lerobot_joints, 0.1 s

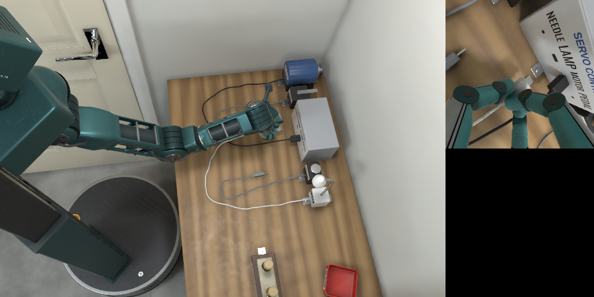R joints 42 38 79 34 -104 66, 546 -351 64, 36 -37 -86, -32 -91 26, 12, tips 0 -16 153, -9 -5 140, -14 8 154. Torso joints 583. Base. Camera -37 -530 1255, 32 21 -92, 60 -80 3
{"j1.pos": 42.5, "j2.pos": 38.4, "j3.pos": 78.7, "j4.pos": 34.3, "j5.pos": -104.0, "j6.pos": 66.2, "grip.pos": 8, "thumb_x.pos": 0.0, "thumb_y.pos": -16.2, "thumb_z.pos": 153.1, "index_x.pos": -9.3, "index_y.pos": -5.4, "index_z.pos": 139.9, "middle_x.pos": -14.2, "middle_y.pos": 8.2, "middle_z.pos": 153.6, "t1.pos": 582.8, "forward.pos": 0.0, "left.pos": 0.0, "turn_left.pos": 0.0}

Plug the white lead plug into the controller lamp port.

{"j1.pos": 42.6, "j2.pos": 41.4, "j3.pos": 72.7, "j4.pos": 34.0, "j5.pos": -101.6, "j6.pos": 64.4, "grip.pos": 0, "thumb_x.pos": 0.0, "thumb_y.pos": 7.8, "thumb_z.pos": 140.1, "index_x.pos": -12.3, "index_y.pos": -7.4, "index_z.pos": 137.0, "middle_x.pos": 15.8, "middle_y.pos": -8.8, "middle_z.pos": 132.6, "t1.pos": 582.8, "forward.pos": 0.0, "left.pos": 0.0, "turn_left.pos": 0.0}
